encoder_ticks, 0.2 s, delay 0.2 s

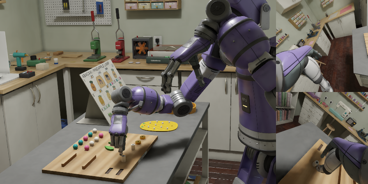R joints 34 26 -6 93 56 -86 -46, 472 -210 925, 0 0 -100, 53 85 0, 15, tips 15 26 124, 15 68 125, 6 43 74, -10 40 66. L joints 90 52 -34 119 70 -114 48, 427 235 1281, 0 0 -100, -100 0 0, 96, tips 15 12 123, 21 -106 124, 4 -106 125, -13 -107 122. Torso joints 519. Base. Camera 954 1235 1569, -35 -90 -26, -93 37 -4
2430,2343,1981,3108,2684,1067,1522,15,15,26,124,15,68,125,6,43,74,-10,40,66,3068,2643,1663,3403,2842,755,2593,96,15,12,123,21,-106,124,4,-106,125,-13,-107,122,519,0,0,2048

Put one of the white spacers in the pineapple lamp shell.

2427,2342,1980,3105,2684,1074,1517,15,15,26,124,15,68,125,6,43,74,-10,40,66,3067,2644,1663,3403,2843,755,2593,96,15,12,123,21,-106,124,4,-106,125,-13,-107,122,519,0,0,2048
